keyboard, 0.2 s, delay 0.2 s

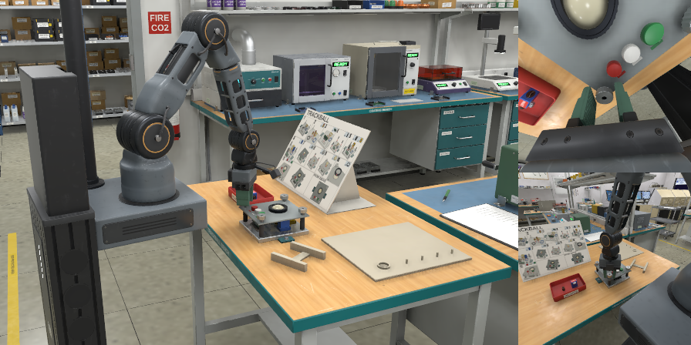R -43 580 1569, 0 100 0, -23 0 -97, 32. Base. Camera 666, 0 30 95, 100 0 0

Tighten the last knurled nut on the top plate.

> q3 x17
